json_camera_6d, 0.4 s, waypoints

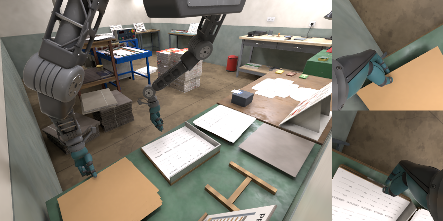R -28 105 973, 51 81 -28, -22 44 87, 4, tips 15 33 124, 16 60 125, 6 44 74, -10 40 66. L -313 284 738, 58 78 -24, 40 -53 -75, 5, tips 15 -32 124, 16 -61 125, 7 -44 74, -10 -40 66. Base. Camera 1465, -4 -86 -51
{"right": {"position": [-0.028, 0.105, 0.973], "rotation": [-0.828, 0.382, -0.410, -0.223, 0.445, 0.867], "gripper": 0.004, "thumb": [0.015, 0.033, 0.124], "index": [0.016, 0.060, 0.125], "middle": [0.006, 0.044, 0.074], "ring": [-0.010, 0.040, 0.066]}, "left": {"position": [-0.313, 0.284, 0.738], "rotation": [0.710, -0.336, 0.619, 0.400, -0.531, -0.747], "gripper": 0.005, "thumb": [0.015, -0.032, 0.124], "index": [0.016, -0.061, 0.125], "middle": [0.007, -0.044, 0.074], "ring": [-0.010, -0.040, 0.066]}, "base": [0.000, 0.000, 0.000]}

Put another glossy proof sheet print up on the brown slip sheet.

{"right": {"position": [-0.025, 0.104, 0.975], "rotation": [-0.829, 0.382, -0.409, -0.223, 0.445, 0.867], "gripper": 0.005, "thumb": [0.015, 0.033, 0.124], "index": [0.016, 0.061, 0.126], "middle": [0.006, 0.044, 0.074], "ring": [-0.010, 0.040, 0.066]}, "left": {"position": [-0.313, 0.284, 0.738], "rotation": [0.708, -0.337, 0.621, 0.401, -0.532, -0.746], "gripper": 0.003, "thumb": [0.015, -0.035, 0.124], "index": [0.016, -0.059, 0.125], "middle": [0.007, -0.044, 0.075], "ring": [-0.010, -0.040, 0.066]}, "base": [0.000, 0.000, 0.000]}
